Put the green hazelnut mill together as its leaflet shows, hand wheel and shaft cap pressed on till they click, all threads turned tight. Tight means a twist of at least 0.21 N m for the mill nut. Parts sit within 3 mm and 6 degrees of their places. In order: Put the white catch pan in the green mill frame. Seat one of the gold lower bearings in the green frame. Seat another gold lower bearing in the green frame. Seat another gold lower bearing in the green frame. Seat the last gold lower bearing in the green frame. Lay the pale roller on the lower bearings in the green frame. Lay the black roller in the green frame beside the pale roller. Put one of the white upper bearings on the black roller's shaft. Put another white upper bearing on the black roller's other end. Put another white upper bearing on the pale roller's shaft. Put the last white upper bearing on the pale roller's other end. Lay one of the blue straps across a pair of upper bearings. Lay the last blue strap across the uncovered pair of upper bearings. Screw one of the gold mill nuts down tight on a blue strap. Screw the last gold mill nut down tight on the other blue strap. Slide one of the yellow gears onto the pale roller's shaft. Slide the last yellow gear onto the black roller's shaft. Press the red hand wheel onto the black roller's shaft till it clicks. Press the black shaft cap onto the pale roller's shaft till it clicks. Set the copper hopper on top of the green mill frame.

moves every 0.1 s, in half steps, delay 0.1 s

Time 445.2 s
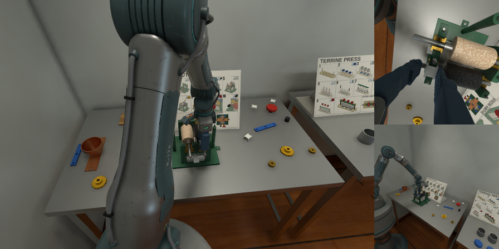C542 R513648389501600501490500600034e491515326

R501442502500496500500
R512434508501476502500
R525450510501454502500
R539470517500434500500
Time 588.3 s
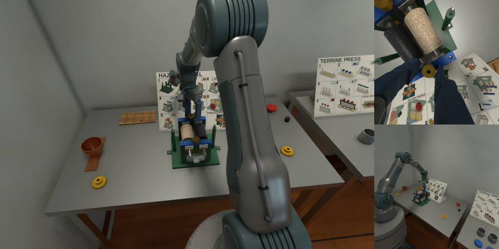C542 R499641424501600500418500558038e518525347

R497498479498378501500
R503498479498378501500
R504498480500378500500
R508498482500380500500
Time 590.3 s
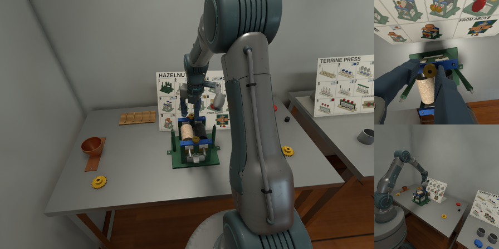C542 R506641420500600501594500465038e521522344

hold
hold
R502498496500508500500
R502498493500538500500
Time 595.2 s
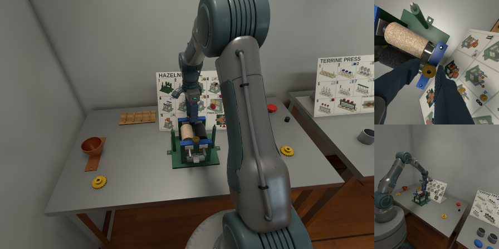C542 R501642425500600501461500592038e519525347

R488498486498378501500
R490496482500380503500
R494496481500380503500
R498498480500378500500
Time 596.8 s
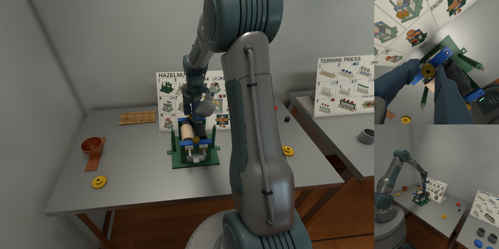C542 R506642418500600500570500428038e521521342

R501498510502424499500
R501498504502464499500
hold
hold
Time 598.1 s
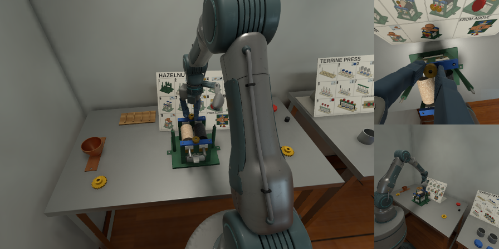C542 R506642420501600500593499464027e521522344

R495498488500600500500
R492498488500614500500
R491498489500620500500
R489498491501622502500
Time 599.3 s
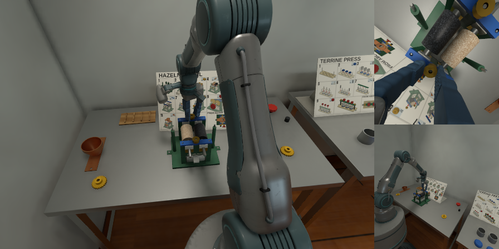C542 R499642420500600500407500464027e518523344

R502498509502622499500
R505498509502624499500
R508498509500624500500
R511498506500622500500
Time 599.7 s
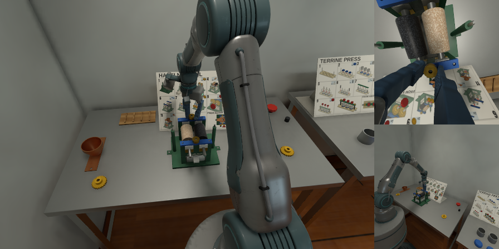C542 R500642424500600500419500559027e519524347

R512498505502622499500
R514498501499622498500
R514498498499622498500
R516498497499622498500
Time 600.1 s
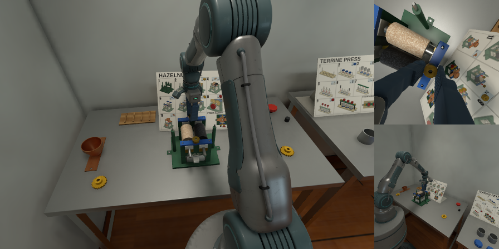C542 R503642425499600501494499600027e520524347

R515498492499622498500
R513498491499618498500
R509498489499608498500
R506498489499592498500
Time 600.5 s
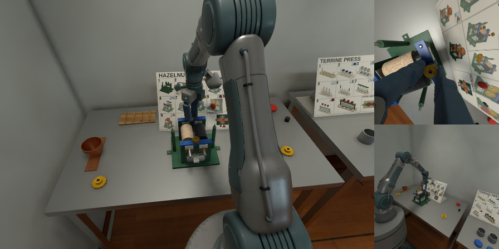C542 R505642424500600501564499577027e521524346

R503498492499556498500
hold
hold
R502498499500500500500
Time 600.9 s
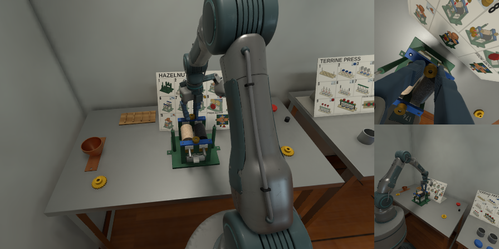C542 R506642423501600501591499542027e521523345

hold
R502498499500500500511
hold
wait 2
R502498499500494500500
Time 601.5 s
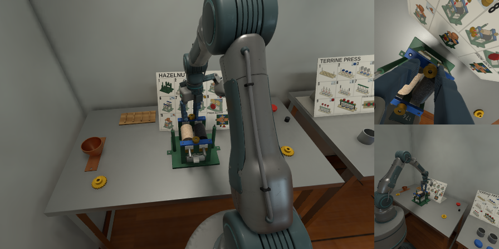C542 R506642423501600501591499542038e521523346

R501498504500464500500
R499498508500428500500
R495498510498400501500
R489498509500386500500
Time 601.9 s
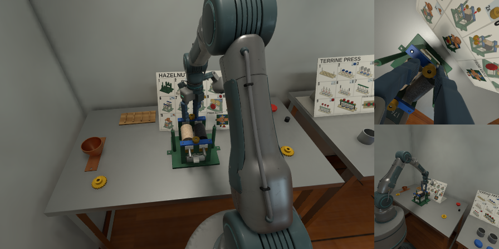C542 R506642424501600501577499564038e521524346

R484498506501380502500
R482496500501378502500
R482496497500378500500
R482496495500380500500
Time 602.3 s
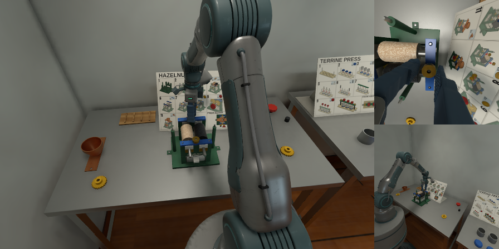C542 R502642425500600500492500600038e519525348

R484498490501380502500
R488498486501380502500
R491496484500378500500
R493496483498378501500
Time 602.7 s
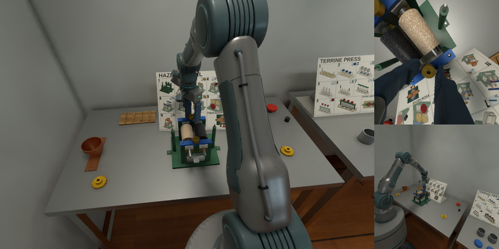C542 R499642424500600501425500566038e518525347

R496498480498378501500
R501498480500380500500
R506498479500380500500
R510498481498380501500
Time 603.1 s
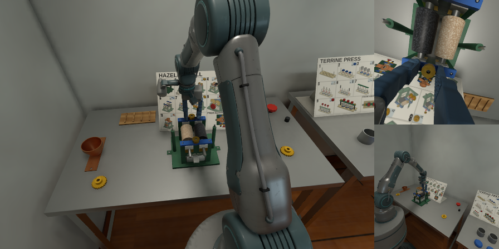C542 R498642421501600500401501484038e518523345

R512498484498378501500
R515498487500378500500
R518498490500378500500
R517496493500380500500
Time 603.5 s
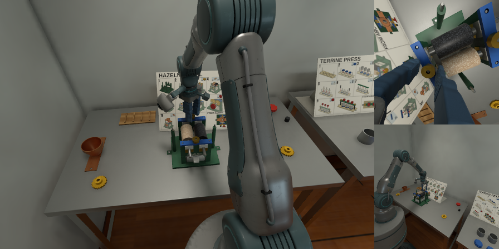C542 R501642417500600501459501409038e519521342

R519496497500380500500
R520496501500378500500
R518498505499378498500
R515498508500382500500
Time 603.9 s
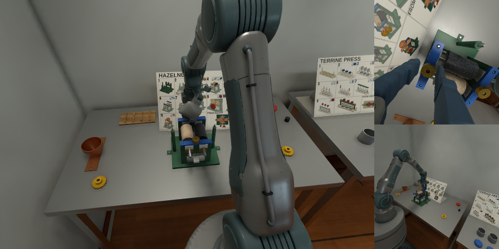C542 R504642417500600501534501406038e521521342

R508498512500392500500
R504498510502408499500
R501498507502444499500
hold
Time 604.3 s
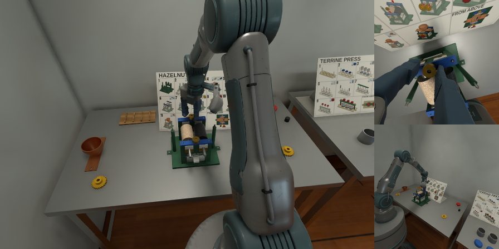C542 R506642420500600500593500462038e521522344

R502498499500498500500
R500498497
R500498497500500500462
hold
hold
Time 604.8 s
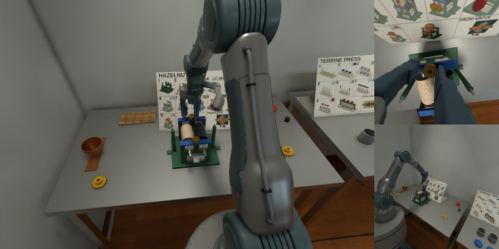C542 R506642420500600500594500466038e521522344

hold
hold
hold
R503496497500506500500
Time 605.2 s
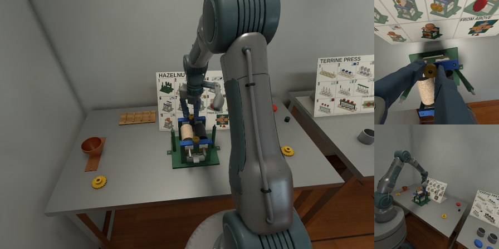C542 R506642420500600500594500466027e521522344

R502496493500538500500
R499498490500572500500
R497498487500600500500
R494498487500614500500
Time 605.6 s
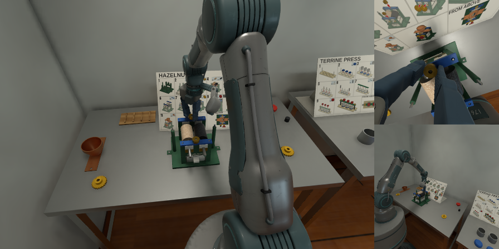C542 R505642419501600500577500436027e521522343

R491498489500622500500
R489498491500622500500
R488498495500622500500
R489498496500622500500
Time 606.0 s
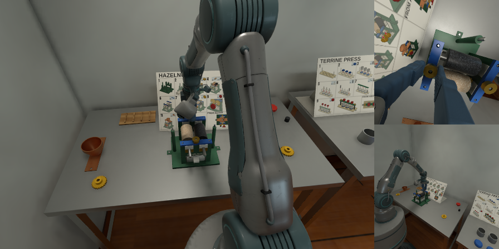C542 R502642418501600500490500400027e519521343

R489498499500624500500
R490498504500624500500
R491498505500624500500
R494498508501622502500
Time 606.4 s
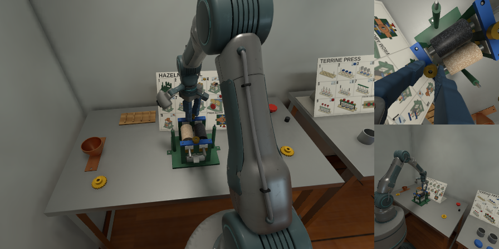C542 R500642420501600500417500445027e518523344

R497498508500622500500
R499498508500622500500
R502498509502624499500
R505498509502624499500
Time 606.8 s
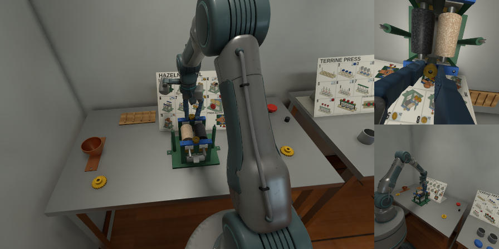C542 R499642422500600500402500517027e518524346

R508498509502624499500
R511498506500622500500
R512498505500622500500
R513498502499622498500
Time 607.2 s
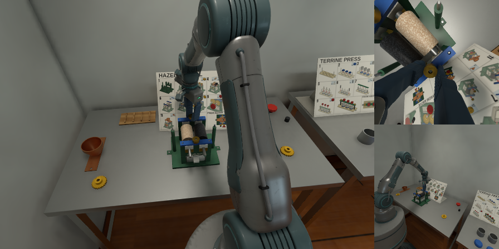C542 R501642424499600500451499587027e519525347

R516498500499622498500
R516498497499622498500
R515498492499622498500
R513498491499620498500
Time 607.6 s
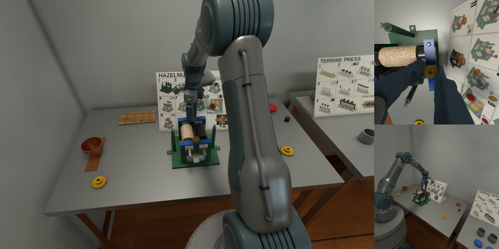C542 R504642425500600501537499593027e520524347

R509498489499608498500
R506498489499592498500
R503498492499556498500
hold
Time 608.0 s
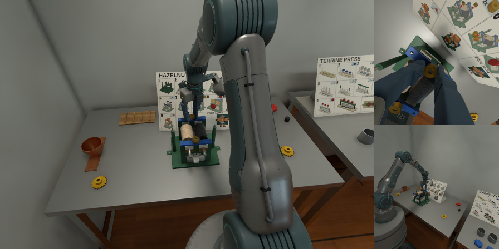C542 R506642423500600501589499545027e521523346

hold
R502496499500500500500
R502496499500500500511
hold
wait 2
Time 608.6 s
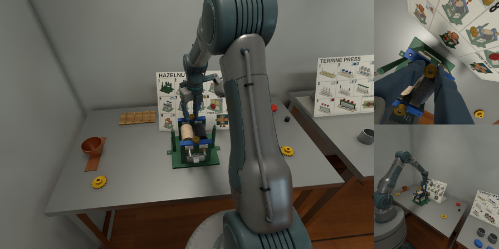C542 R506642423501600501591499542031e521523346

hold
hold
R502498499500494500500
R501498504500464500500
R499498508500428500500
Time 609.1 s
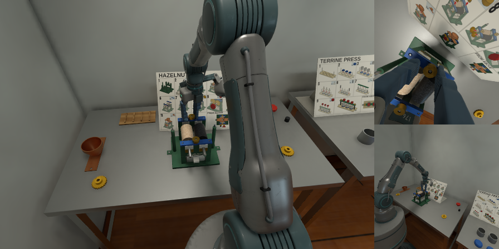C542 R506642423501600501590499543038e521523346

R495498510498400501500
R489498509500386500500
R484498506501380502500
R483498502501378502500
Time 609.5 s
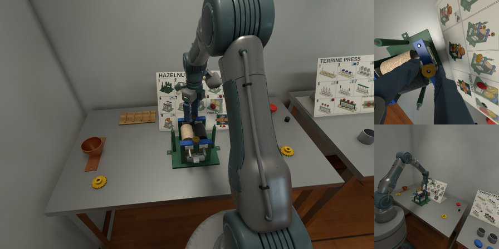C542 R505642425500600500546500589038e520525347

R482496497500378500500
R482496495500380500500
R484498490501380502500
R488498486501378502500
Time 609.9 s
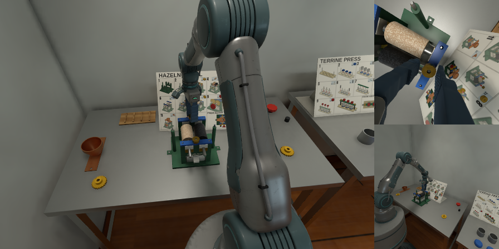C542 R501642425501600500460500592038e518525348

R490498482500378500500
R491496481500380500500
R496498480498380501500
R501498480498378501500
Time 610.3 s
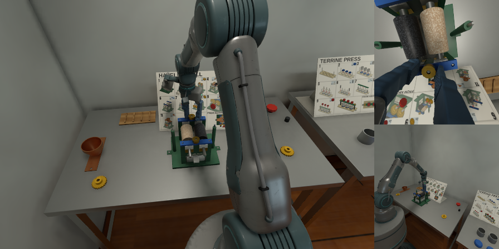C542 R498642422501600501404501528038e517524346

R507498481498378501500
R510498481500380500500
R512496484500380500500
R514498485500378500500
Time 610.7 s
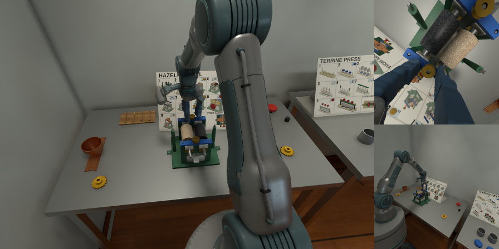C542 R499642419500600500417501444038e518522344

R518498490500378500500
R519498494500380500500
R520496498499380498500
R520496501499378498500
